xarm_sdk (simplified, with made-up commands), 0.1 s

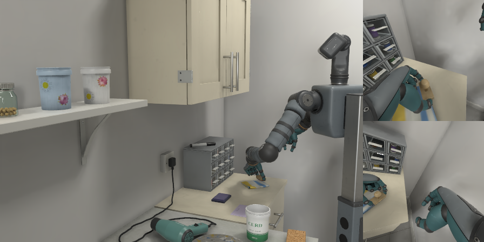R 379 26 173, -3 17 -98, 99 17 0, 20, tips 15 23 124, 15 71 126, 6 43 75, -10 40 66, -21 39 60. L 370 198 39, 0 -50 -87, -100 -1 0, 31, tips 15 -16 124, 16 -79 126, 6 -45 63, -10 -42 56, -22 -42 51. Camera -1285 1165 621, 94 -30 -15, -31 -95 -1
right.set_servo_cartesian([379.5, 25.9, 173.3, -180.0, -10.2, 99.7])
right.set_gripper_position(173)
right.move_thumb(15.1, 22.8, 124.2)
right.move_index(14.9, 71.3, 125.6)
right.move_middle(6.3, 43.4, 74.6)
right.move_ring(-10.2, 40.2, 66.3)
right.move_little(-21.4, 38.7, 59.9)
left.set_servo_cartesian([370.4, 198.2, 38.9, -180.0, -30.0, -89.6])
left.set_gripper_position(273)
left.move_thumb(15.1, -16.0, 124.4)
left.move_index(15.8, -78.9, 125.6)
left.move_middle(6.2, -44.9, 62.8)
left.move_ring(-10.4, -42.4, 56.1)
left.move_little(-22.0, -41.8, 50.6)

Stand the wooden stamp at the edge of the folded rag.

right.set_servo_cartesian([379.6, 25.8, 173.2, -180.0, -10.2, 99.7])
right.move_thumb(15.3, 22.6, 124.2)
right.move_index(14.7, 71.1, 124.8)
right.move_middle(6.3, 43.5, 74.8)
right.move_ring(-10.2, 40.2, 66.4)
right.move_little(-21.1, 39.3, 59.2)
left.set_servo_cartesian([369.3, 201.0, 33.2, -180.1, -30.0, -89.6])
left.set_gripper_position(139)
left.move_thumb(16.9, -39.5, 119.4)
left.move_index(17.8, -55.0, 120.5)
left.move_middle(6.2, -45.0, 62.7)
left.move_ring(-10.2, -42.3, 56.2)
left.move_little(-21.3, -41.0, 51.2)
